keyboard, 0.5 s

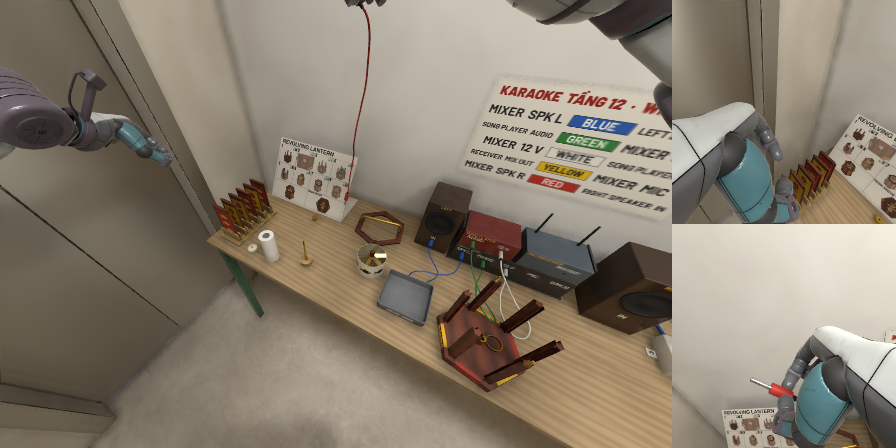R 39 6 612, -54 70 46, 64 -1 77, 0, tips 24 43 133, 27 70 135, 9 56 78. L -427 284 525, 43 83 36, 65 0 -76, 15, tips 24 -33 133, 26 -83 135, 9 -54 93. Base. Head 0 45. Camera 744, 0 71 71, 100 0 0

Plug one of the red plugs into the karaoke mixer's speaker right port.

R> d91 r64 s41 i4 j5 x1 L> x1
